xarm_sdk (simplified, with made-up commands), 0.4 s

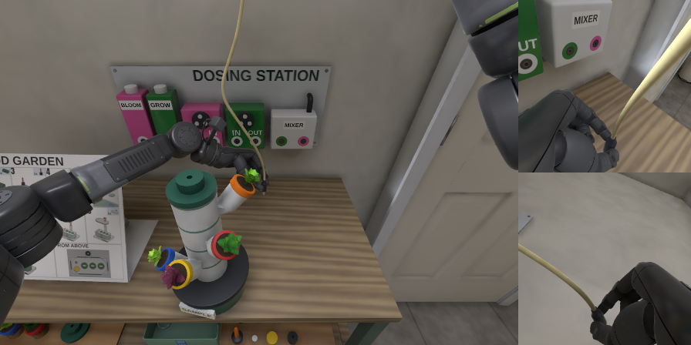R 642 8 643, 95 13 -27, -7 97 22, 3, tips 16 33 124, 16 58 125, 6 45 62, -10 43 56, -22 42 51. L 585 -8 157, -40 -60 -69, -86 50 7, 4, tips 15 -33 124, 15 -60 126, 6 -43 74, -10 -40 67, -21 -39 60. Base. Head 0 33. Camera 124 0 550, 79 0 -61, 0 -100 0
right.set_servo_cartesian([642.4, 8.5, 643.1, 140.4, 69.4, 146.2])
right.set_gripper_position(26)
right.move_thumb(15.5, 33.4, 123.8)
right.move_index(15.8, 57.5, 125.3)
right.move_middle(6.2, 45.2, 62.2)
right.move_ring(-10.1, 42.8, 55.6)
right.move_little(-22.0, 41.9, 50.9)
left.set_servo_cartesian([585.1, -7.7, 156.5, 174.2, -46.1, -115.9])
left.set_gripper_position(33)
left.move_thumb(15.2, -33.1, 124.4)
left.move_index(15.5, -60.2, 125.7)
left.move_middle(6.4, -43.3, 74.1)
left.move_ring(-10.1, -39.9, 66.5)
left.move_little(-21.0, -38.9, 59.7)
base.move(0.0, 0.0, 0.0)
head.move(0.0, 33.1)

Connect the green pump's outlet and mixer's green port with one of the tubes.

right.set_servo_cartesian([644.0, -1.1, 627.4, 138.7, 67.8, 145.2])
right.set_gripper_position(0)
right.move_thumb(17.2, 45.9, 119.9)
right.move_index(17.6, 46.4, 121.5)
right.move_ring(-10.3, 42.9, 55.2)
right.move_little(-21.6, 41.9, 51.1)
left.set_servo_cartesian([586.6, -5.7, 167.9, 177.0, -44.6, -118.4])
left.set_gripper_position(4)
left.move_thumb(18.1, -58.6, 113.6)
left.move_index(19.9, -35.4, 113.9)
left.move_middle(6.4, -43.3, 71.1)
left.move_ring(-10.0, -39.9, 63.5)
left.move_little(-21.0, -38.9, 57.7)
base.move(0.0, 0.2, 0.0)
head.move(0.1, 32.9)
